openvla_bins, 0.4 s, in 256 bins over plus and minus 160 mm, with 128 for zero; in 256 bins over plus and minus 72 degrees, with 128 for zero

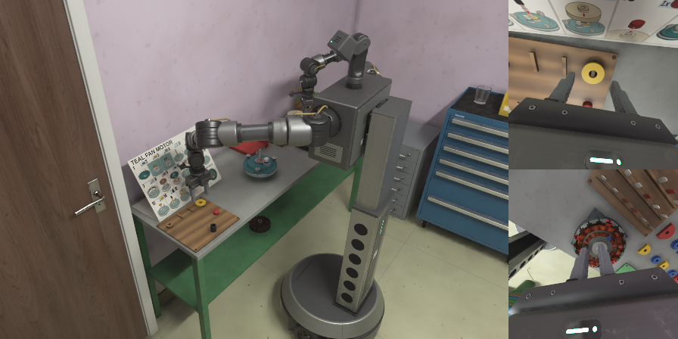R 286 -297 2153, 0 84 55, -18 -54 82, 19. L -249 120 1763, 1 84 55, 70 -40 60, 65. Base. Camera 1121, 0 -84 -55

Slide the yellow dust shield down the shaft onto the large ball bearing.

128 128 128 128 128 128 43 127 131 129 128 128 128 151 128 128 128
